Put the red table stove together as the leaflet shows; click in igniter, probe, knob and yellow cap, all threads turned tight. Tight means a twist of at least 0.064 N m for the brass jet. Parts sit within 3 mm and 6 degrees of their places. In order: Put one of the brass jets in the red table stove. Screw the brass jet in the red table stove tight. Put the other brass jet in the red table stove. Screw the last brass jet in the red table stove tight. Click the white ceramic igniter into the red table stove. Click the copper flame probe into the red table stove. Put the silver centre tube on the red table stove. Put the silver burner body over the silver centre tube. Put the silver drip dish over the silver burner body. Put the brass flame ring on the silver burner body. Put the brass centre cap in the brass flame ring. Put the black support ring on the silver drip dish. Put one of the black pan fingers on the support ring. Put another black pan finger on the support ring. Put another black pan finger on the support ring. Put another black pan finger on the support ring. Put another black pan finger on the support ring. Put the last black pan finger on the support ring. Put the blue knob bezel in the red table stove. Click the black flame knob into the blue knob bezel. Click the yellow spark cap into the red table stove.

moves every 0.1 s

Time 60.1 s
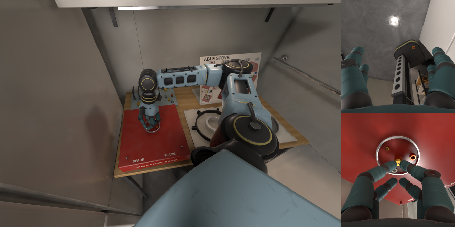C547 R477606337490598484586500449003t518491631i519510631m481509631r481491631e559548346 L407561163499600492472507596112t519566631i519434631m481434631r481566631e466531125 E450547

R495504508499578501500
R497504509499580501500
R498504510499580501500t501500500e504499499
R501504511499580501500e500498501
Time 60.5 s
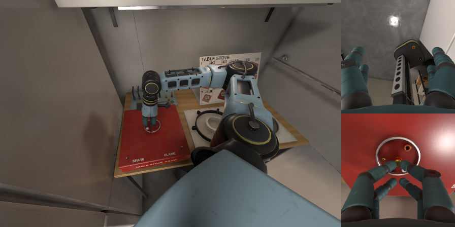C547 R475606340481598496523501403004t518490631i519510631m481509631r481491631e562548345 L407561163499600492472507596112t519566631i519434631m481434631r481566631e466531125 E450547

R503503511500580501500i500499500e495498503
R505504510500581501500t501500500e491499503
R507503509500581501500e488500503
R508503508500581501500e485500505
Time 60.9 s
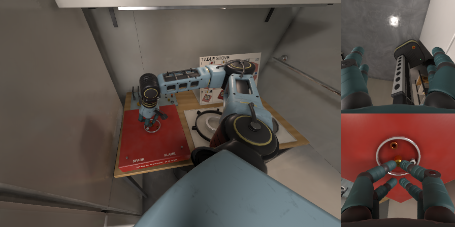C547 R476606344486598513434500425005t518489631i519510631m481509631r481491631e560548346 L407561163499600492472507596112t519566631i519434631m481434631r481566631e466531125 E450547

R510503506501581501500t501501500e483499505
R511504504501581501500
R511504502501581500500
R511504499501581500500i500498500
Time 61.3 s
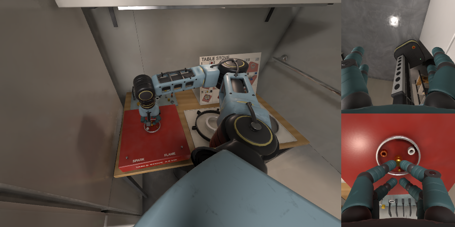C547 R479606345498598519401500490005t519490631i519511631m481509631r481491631e554547348 L407561163499600492472507596112t519566631i519434631m481434631r481566631e466531125 E450547

R511504497501581500500
R510504495501580500500e485501504
R509504494501580500500t500502500e488501503
R507504492500580499500e491501502
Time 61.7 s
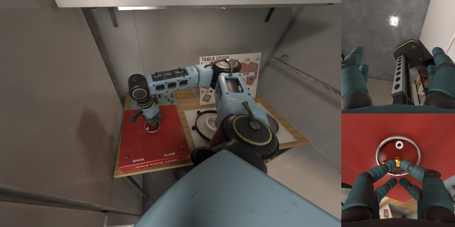C547 R482606344514598513434500575004t519489631i519510631m481509631r481491631e550548349 L407561163499600492472507596112t519566631i519434631m481434631r481566631e466531125 E450547

R505504491500581499500i500498500e495501502
R503504490500581499500e498501501
R501504490500581499500t500502499i500497500
R499504491500581499500
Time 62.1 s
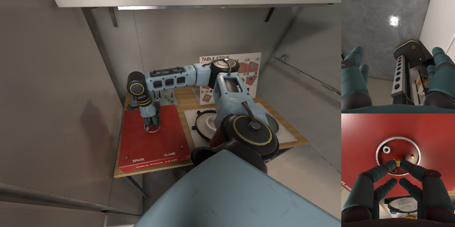C547 R483606340519598498513500599004t519490631i519511631m481509631r481491631e549548349 L407561163499600492472507596112t519566631i519434631m481434631r481566631e466531125 E450547

R497504491500579499500
R496504493499571499500i500497500
R496504494499560499500
R498504496499541499500
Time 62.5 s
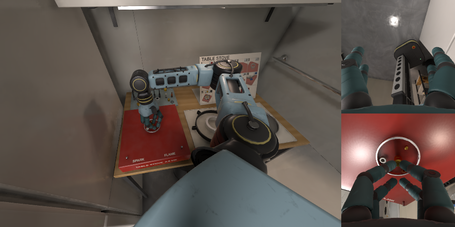C547 R482606338512598485578500563004t519490631i519510631m481509631r481491631e551549348 L407561163499600492472507596112t519566631i519434631m481434631r481566631e466531125 E450547

R499504498i500497500
hold
Rt500503499
hold
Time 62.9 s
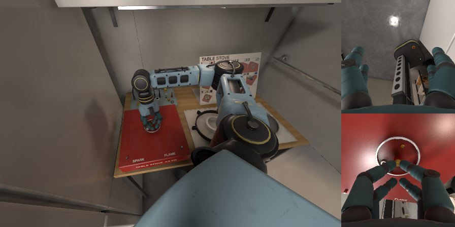C547 R481606337509598483589500546004t519489631i519510631m481509631r481491631e552549348 L407561163499600492472507596112t519566631i519434631m481434631r481566631e466531125 E450547

Ri500497499
R501503499t500499499i500502499m500505500r500495500
R501499499t500498499
R502494500499498500500i500503500m500504500r500496500
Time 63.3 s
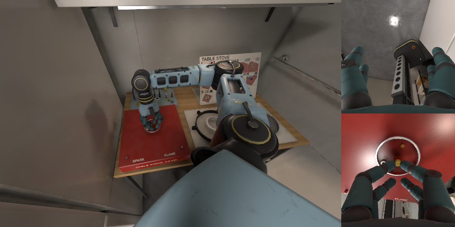C547 R481606337509598483589500546007t519488630i519511630m481513631r481487631e553549348 L407561163499600492472507596112t519566631i519434631m481434631r481566631e466531125 E450547

R503493501500487500500t500498500i500503500
R504494502500471500500e495496502
R505497504500452500500i500502500e491496503
R506499506500437500500e490496502
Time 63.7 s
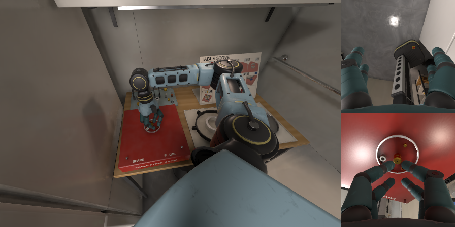C547 R482604338514598486570500572011t519487630i519514631m481514631r481486631e551548348 L407561163499600492472508596112t519566631i519434631m481434631r481566631e466531125 E450547

R505499508500428500500e490497502
R504500509500423500500e492497501
R502499509500422500500
R500499509500421500500
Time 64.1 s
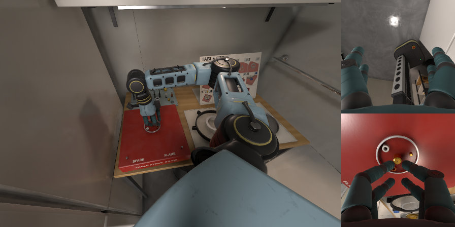C547 R483604340519598499507500600011t519487630i519514631m481514631r481486631e549547349 L407560163499600492472508596112t519566631i519434631m481434631r481566631e466531125 E450547

R499499509500421499500
R497500509501421499500
R495500508501420500500
R493500506500420500500t500503500i500496500m500496500r500504500e512499496
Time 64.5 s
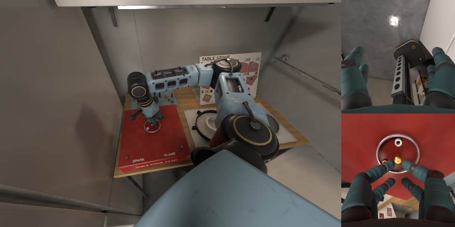C547 R482604344512598515423500563011t519487630i519514631m481514631r481486631e550547348 L407560163499600492472508596112t519566631i519434631m481434631r481566631e466531125 E450547

R491499504500420500500e516498497
R491499502501421500500t500499500i500499500m500499500r500501500e515497495
R491500500501421500500t500506498i500490496m500489496r500511496
R491500498501421500500t500501500i500499500m500499500r500501500
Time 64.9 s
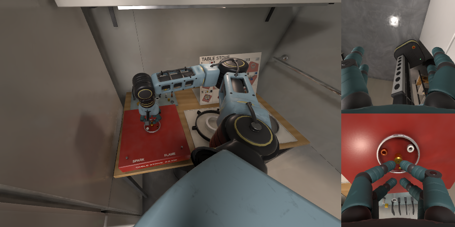C547 R479604345497598519401500484002t519490630i519508629m481508630r481492630e555547347 L407561163499600492472508596112t519566631i519434631m481434631r481566631e466531125 E450547

R491499496500420500500t500508497i500488495m500487494r500513494
R492499494500420500500t500514493i500478488m500477487r500523487
R494500492500420500500t500502499i500496499m500495498r500505498
R496500491500421500500t500502499i500496498m500493497r500507497
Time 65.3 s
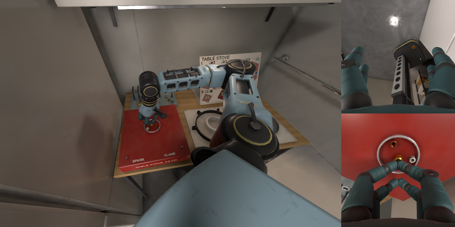C547 R476604343484598510447500415000t519493629i519505629m481506629r481494629e560548346 L407560163499600492472507596112t519566631i519434631m481434631r481566631e466531125 E450547

R497500490501421501500t500498501i500503501m500500501r500500501
R499499490500420501500m500499500r500501500e504498498 Le500500500
R502500490500420501500r500501500e500498500
R503499490500420501500t500497502i500504502m500503501r500497501e495498502
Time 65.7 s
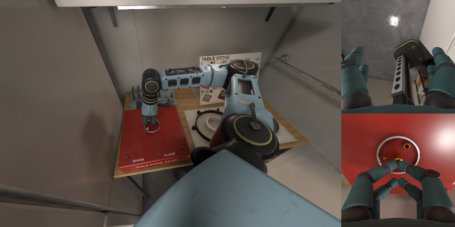C547 R475604339481598494528500404000t519491630i519507629m481507630r481493630e562548345 L407560163499600492472507596112t519566631i519434631m481434631r481566631e466531125 E450547

R505499491500420501500t500502499i500496498m500495497r500505497e492499503
R507500492500422500500t500507497i500488495m500488494r500512494e488500504
R508500494500430500500t500500501i500502501m500502501r500498501e488500504
R507500495500441500500m500504502r500496502e489500504
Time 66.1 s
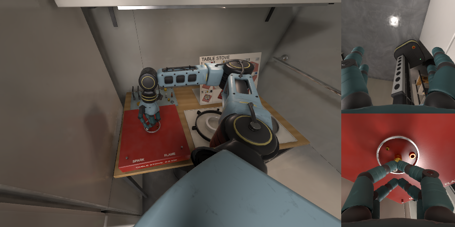C547 R477604337491598483589500454000t519491630i519506629m481507630r481493630e559547346 L407561163499600492472508596112t519566631i519434631m481434631r481566631e466531125 E450547

R505502497500460501500e492501503
R503505498t500499500e495501502
R502507499m500501500r500499500
R501507500500499500500
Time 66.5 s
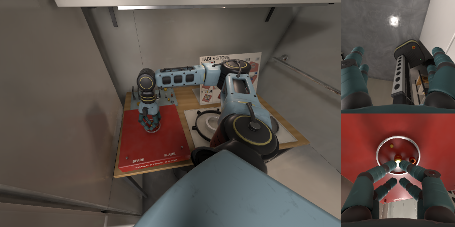C547 R478605336495598481598500478003t519490631i519509631m481510631r481490631e557548347 L407561163499600492472507596112t519566631i519434631m481434631r481566631e466531125 E450547

R499506500500514500500
R497505501500530500500
R495504503500550500500i500501501
R494504505499565500500
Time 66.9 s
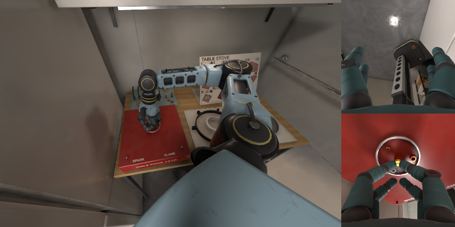C547 R477606337490598484586501449003t518490631i519509630m481510631r481490631e558548347 L407561163499600492472507596112t519566631i519434631m481434631r481566631e466531125 E450547

R494504507499576500500m500498499r500502499
R495504509499580501500t500504499i500494498m500492497r500508497
R497504510499582501500e508499498
R499504511499583501500t500505498e503499499
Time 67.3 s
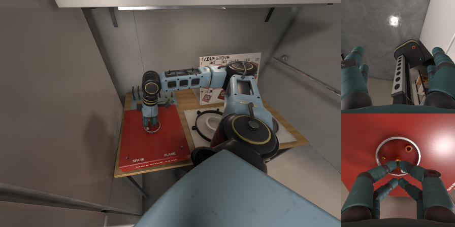C547 R475606340481598497520501402002t518490631i519508630m481506630r481494630e562549345 L407561163499600492472507596112t519566631i519434631m481434631r481566631e466531125 E450547

R501504511499583501500e499498501
R503503511500583501500e494499502
R506503510500583501500e490499504
R507503509500583501500
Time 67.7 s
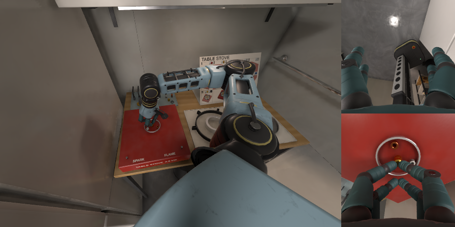C547 R476606343485598512438500422001t518491630i519509630m481506630r481494630e560548346 L407561163499600492472507596112t519566631i519434631m481434631r481566631e466531125 E450547

R509503507501583501500
R510503505501583501500
R511503503501583501500
R512503501501583500500e481500505 Le501500500
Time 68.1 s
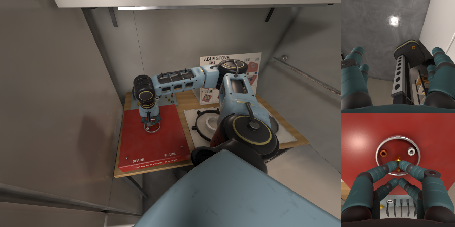C547 R479606345497598519401500486001t518491630i519509630m481506630r481494630e555548347 L407561163499600492472507596112t519566631i519434631m481434631r481566631e466531125 E450547

R512503498501583500500e482499504
R511503496501583500500e483499504
R510503494501583500500e486501503
R508504493501582499500e490501503
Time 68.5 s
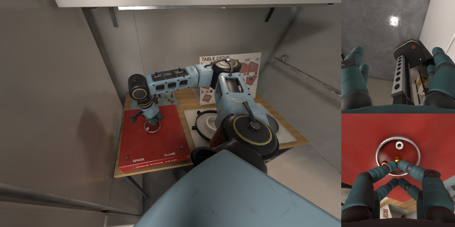C547 R482606344514598513434500575000t518492630i519508629m481506630r481494630e550548349 L407561163499600492472507596112t519566631i519434631m481434631r481566631e466531125 E450547

R507504493500574499500i500494498m500494497r500506497
R505504494500562499500
R504504496500542499500t501504499i500492497m500492496r500508496
Rt501505498i500491496m500491496r500509496
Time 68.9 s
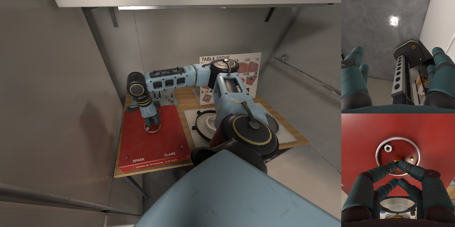C547 R483606341519598502489500599000t518492629i519507629m481506629r481494630e549548349 L407561163499600492472507596112t519566631i519434631m481434631r481566631e466531125 E450547

Rt501506498i500489496m500490495r500510495
Rt501507497i500488495m500488494r500512494
hold
hold
R502499500
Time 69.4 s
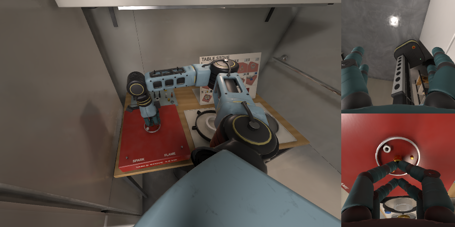C547 R483606341519598501494500600000t518492629i519507629m481506629r481494629e549548349 L407561163499600492472507596112t519566631i519434631m481434631r481566631e466531125 E450547

R502495500t501496502i500504502m500499502r500501502
R502494500
Rm500498501r500502501
Rt500509496i500487494m500487493r500513493
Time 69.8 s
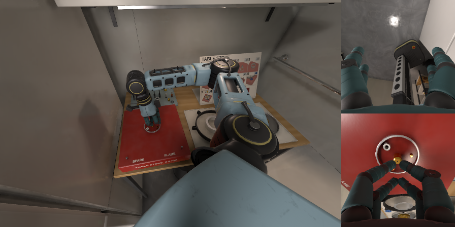C547 R484605341520598501494500600004t519489631i519510631m481507632r481493632e549548349 L407560163499600492472508596112t519566631i519434631m481434631r481566631e466531125 E450547

R501499499t500520490i500472484m500474482r500527482
R501503500t500525485i500465475m500465473r500535473
R502507500t500521487i500469477
R502510500r500533474
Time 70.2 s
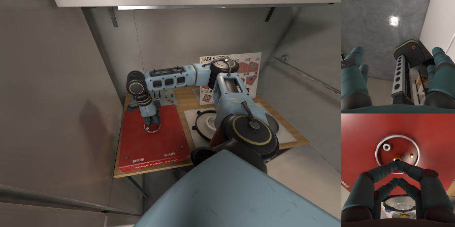C547 R484605341520598501495500600000t519495629i519504629m481505630r481495630e549548349 L407561163499600492472507596112t519566631i519434631m481434631r481566631e466531125 E450547

R503510500
R503511500
R503511500500502499500i500470478
R502511499499513499500t500499503i500501503m500499501r500501501
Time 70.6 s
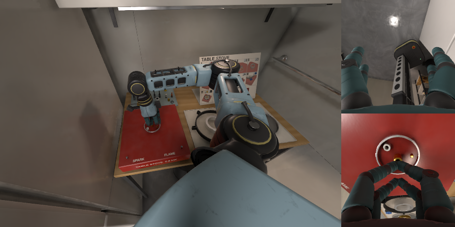C547 R484605342518598502496499600000t519495628i519504628m481505630r481495630e549548349 L407561163499600492472507596112t519566631i519434631m481434631r481566631e466531126 E450547

R502510497499526498500
R501510496499536498500
R501510495499541498500t500498500i500501503
R501510495499543498500t500508497i500497499m500488495r500512495
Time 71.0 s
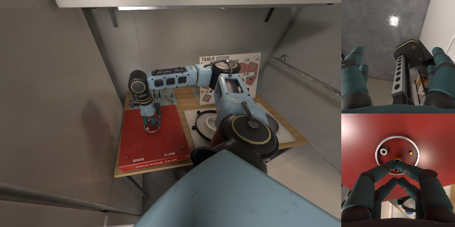C547 R483605340517598495531499595000t518490632i519502628m481507632r481493632e550549349 L407561163499600492472507596112t519566631i519434631m481434631r481566631e466531126 E450547

R500510495498541498500t500518491i500484491m500475485r500526485
R501510496498531498500t500527484i500474481m500464473r500536473
Rt501527483i500472480m500463470r500537470
R502509499t501526484i500473481m500464471r500536471
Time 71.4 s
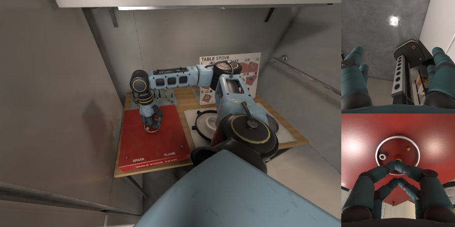C547 R483606339514598489559500581000t518492631i519501626m481505631r481496631e551549349 L407561163499600492472507596112t519566631i519434631m481434631r481566631e466531126 E450547

hold
hold
hold
R501509500499511498500e498498501
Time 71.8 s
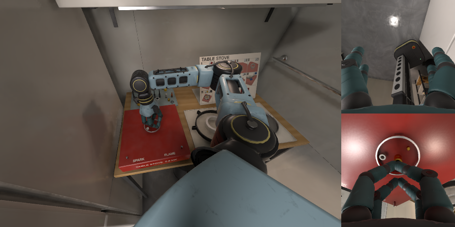C547 R483606339514598489560500580000t518492631i519501626m481505631r481496631e551549349 L407561163499600492472507596112t519566631i519434631m481434631r481566631e466531126 E450547

R500510499499520498500
R500511499499521498500
hold
hold
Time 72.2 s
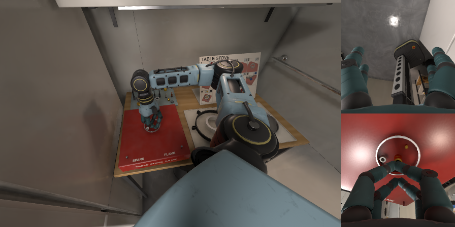C547 R482606338512598487574500567000t518493630i519500626m481505631r481496631e552548349 L407561163499600492472507596112t519566631i519434631m481434631r481566631e466531126 E450547

R502510501
R502510501498501498500
hold
R502509501t501525485i500475483m500464472
R501502501t501518490i500482490m500473481r500527481
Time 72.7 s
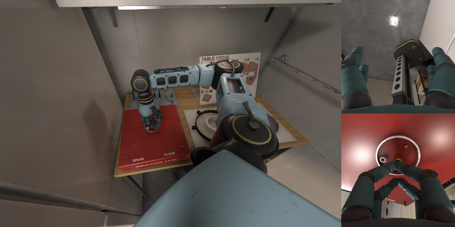C547 R482606338512598487575500566000t518493630i519500626m481505631r481496631e552548349 L407560163499600492472507596112t519566631i519434631m481434631r481566631e466531126 E450547

R501495501498496498500t501505497i500499500m500492494r500508494
R502494504499477498500t501495500i500512505m500507499r500492499
R504495506499455499500t500494501i500513505m500509500r500491500
R504496507500437499500
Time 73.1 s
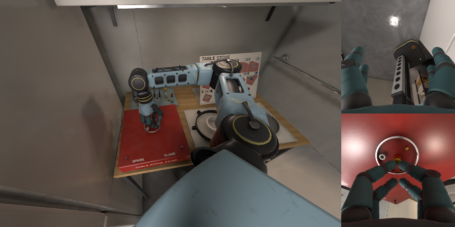C547 R483604338516598489554500584006t519488631i519510630m481511631r481489631e551548348 L407560163499600492472508596112t519566631i519434631m481434631r481566631e466531125 E450547

R504498507500432500500t500504501i500499502m500497501r500504501
R502499506500447500500t500505500m500496500r500505500
Rt500506500m500495500
Rt500505500i500494500m500495500r500505500
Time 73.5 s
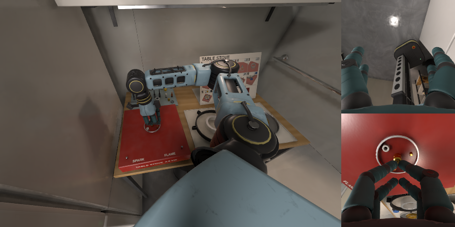C547 R484604341520598499504500600000t518492632i519508631m481508631r481493631e549548349 L407560163499600492472507596112t519566631i519434631m481434631r481566631e466531125 E450547

R502500500500495500500t500507497i500491496m500491496r500510496
R502503499t500515492i500478488m500478488r500523488
R502507499t500518490i500474484m500474484r500526484
R502510499t500511495i500483491m500483492r500517491
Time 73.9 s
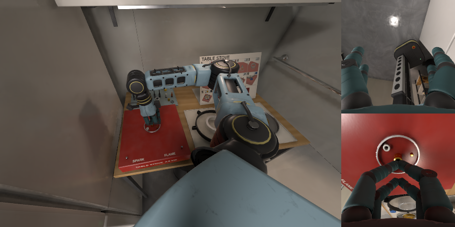C547 R484605341519598500501500600000t518496630i519506631m481506631r481495631e549549349 L407560163499600492472507596112t519566631i519434631m481434631r481566631e466531125 E450547

R502512500t500503499i500494497m500494497r500506497e500501500
Rt500504498i500492496m500492496r500508496e499500500
R502512501500502499500m500492496
R502511500500513498500t500504499i500489496m500491496
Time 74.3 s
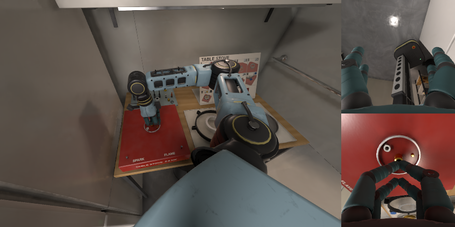C547 R483605341518598500502499600000t518496629i519508631m481506631r481495631e549549350 L407561163499600492472507596112t519566631i519434631m481434631r481566631e466531126 E450547

R501511498499526498500
R501511497499536498500
R500511497499542498500
R500511497499544498500
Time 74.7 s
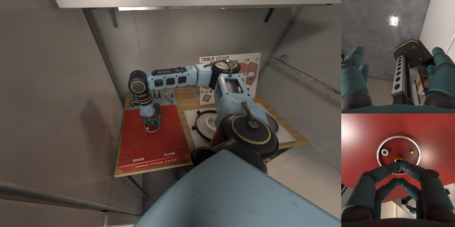C547 R483605340516598494537500593000t517497629i519508631m481506631r481495631e550549350 L407561163499600492472507596112t519566631i519434631m481434631r481566631e466531126 E450547

R500511497498542498500
R500511498498532498500
hold
hold
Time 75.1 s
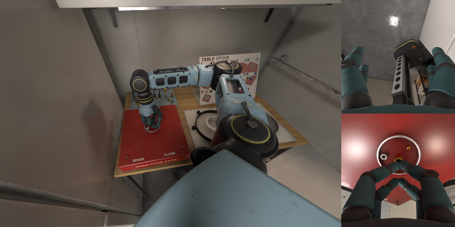C547 R482605339513598489563500578000t517497629i519508631m481506631r481495631e551549349 L407561163499600492472507596112t519566631i519434631m481434631r481566631e466531126 E450547

hold
hold
hold
R501511501499512498500
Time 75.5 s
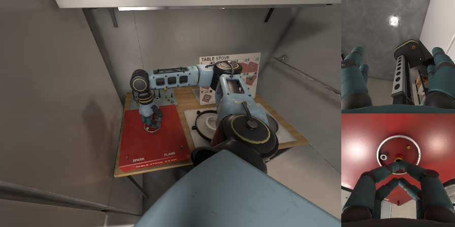C547 R482605338513598488565500576000t517497629i519508631m481506631r481495631e551549349 L407561163499600492472507596112t519566631i519434631m481434631r481566631e466531126 E450547

R500511500498521498500
R500511500498521498500
hold
Ri500487495m500490496r500510495
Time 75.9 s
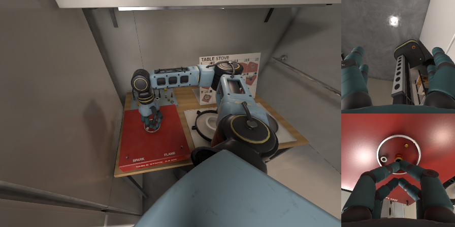C547 R482605338510598486578501563000t517497629i519508632m481506631r481495631e552550349 L407561163499600492472507596112t519566631i519434631m481434631r481566631e466531126 E450547

Rt502505499i500486494m500488495r500512495
Rt502506498i500485493m500487494r500513494
Rt502507498i500483493m500486493r500514493
R502509502t502508497i500482491m500485492r500515492
R502504502i500481491m500484492r500516491
R502498502t501509496i500480490m500482491r500518490e499496501
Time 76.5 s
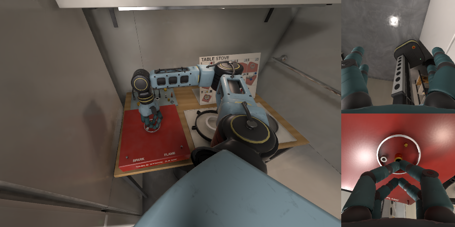C547 R482605338511598486579501562000t517497629i519508632m481506631r481495631e552550349 L407561163499600492472507596112t519566631i519434631m481434631r481566631e466531126 E450547

R502497502t501510496i500479489m500481490r500519490
R501497502i500481490m500482491r500518491
Rm500483491r500517491
R501498499i500480490m500482490r500519490
